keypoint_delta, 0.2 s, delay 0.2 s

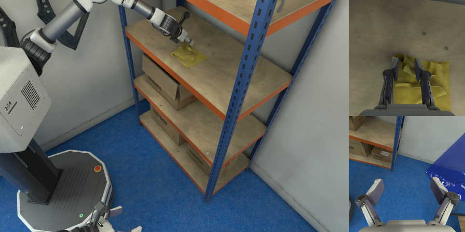R -134 830 243, 70 52 49, 69 -30 -66, 96. L 77 762 1125, 48 73 48, 71 0 -71, 34. Camera 1763, 1 78 63, 100 -1 0

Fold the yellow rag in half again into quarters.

R500500500 L500514500478500523526500476
